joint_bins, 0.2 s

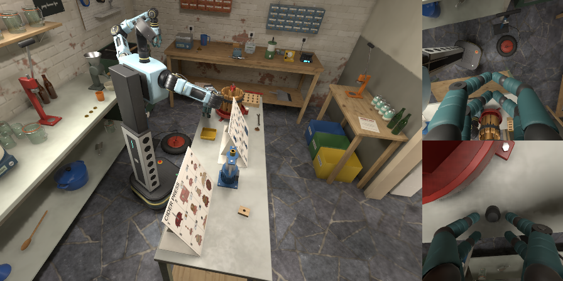R joints 57 61 -81 112 -113 77 27, 405 -245 33, 0 1 -100, -90 -43 0, 41, tips 19 -29 131, 19 29 131, -19 29 131, -19 -29 131. L joints 140 60 -99 106 -55 115 72, 363 261 458, 0 0 -100, 94 34 0, 0, tips 19 5 130, 19 -8 131, -19 -7 130, -19 7 131. Torso joints 778. Base. Camera -740 -1153 1022, 61 45 -66, 63 -77 6

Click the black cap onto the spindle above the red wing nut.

131 126 121 127 125 125 131 94 128 128 128 128 128 128 128 128 128 128 128 128 128 128 128 128 128 128 128 0 128 128 128 128 128 128 128 128 128 128 128 128 128 128 128 128
